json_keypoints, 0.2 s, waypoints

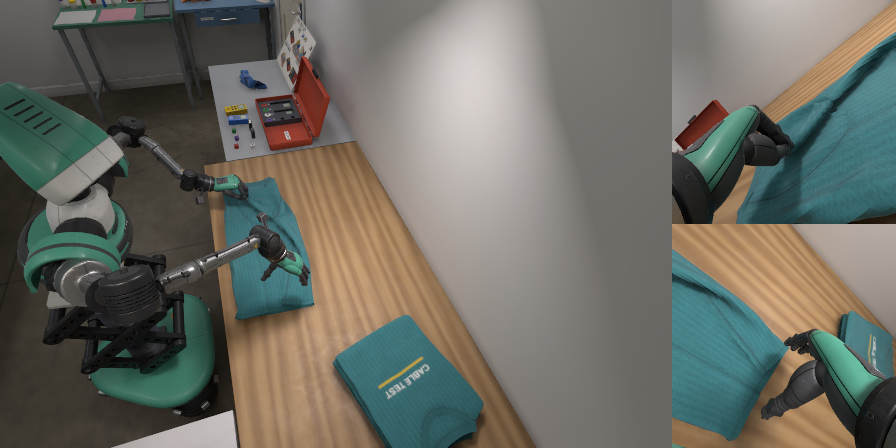R 562 -250 141, -32 0 -95, 95 1 -32, 96, tips 15 -12 123, 21 106 124, 4 106 125, -13 107 122, -28 104 102. L 499 219 54, 46 2 -89, -89 0 -46, 0, tips 13 -44 124, 21 -48 125, 5 -49 127, -13 -47 122, -28 -49 109. Base. Camera 488 -900 1100, 23 63 -74, 95 -30 4
{"right": {"points": [600.0, -250.2, 255.1, 506.6, -250.3, 160.0, 616.5, -249.5, 122.8], "thumb": [15.2, -12.1, 123.0], "index": [21.4, 106.4, 124.0], "middle": [4.0, 106.4, 125.3], "ring": [-12.9, 107.1, 121.9], "little": [-28.2, 104.4, 102.2]}, "left": {"points": [444.3, 217.2, 160.4, 490.4, 219.2, 49.2, 508.2, 219.2, 58.3], "thumb": [13.3, -44.2, 124.0], "index": [21.2, -47.6, 124.8], "middle": [5.2, -49.1, 126.6], "ring": [-12.6, -46.6, 121.5], "little": [-27.8, -48.8, 109.4]}, "base": [0.0, 0.0, 0.000]}

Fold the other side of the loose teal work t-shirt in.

{"right": {"thumb": [15.3, -12.4, 122.9], "index": [21.3, 106.3, 124.0], "middle": [4.0, 106.5, 125.3], "ring": [-12.9, 107.1, 122.0], "little": [-28.2, 104.5, 102.3]}, "left": {"points": [438.9, 217.4, 158.1, 482.3, 219.3, 45.8, 500.3, 219.1, 54.6], "thumb": [20.4, -80.2, 103.5], "index": [18.6, -27.2, 114.6], "middle": [4.9, -35.8, 119.2], "ring": [-12.6, -46.5, 121.5], "little": [-27.7, -48.7, 109.4]}, "base": [-0.2, 0.0, 0.000]}
